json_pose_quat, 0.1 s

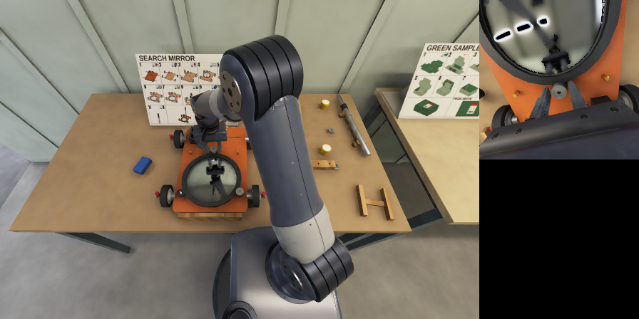R 469 255 83, 0 0 -100, -9 100 0, 36. Base. Head 0 57. Camera 11 154 716, 54 0 -84, 0 -100 0
{"arm": {"position": [0.469, 0.255, 0.083], "rotation": [0.002, -0.047, 0.999, 0.000], "gripper": 0.036}, "base": [0.000, 0.000, 0.000], "head": [-0.001, 0.996]}

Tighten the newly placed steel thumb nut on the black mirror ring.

{"arm": {"position": [0.469, 0.255, 0.082], "rotation": [-0.002, -0.283, 0.959, 0.001]}}
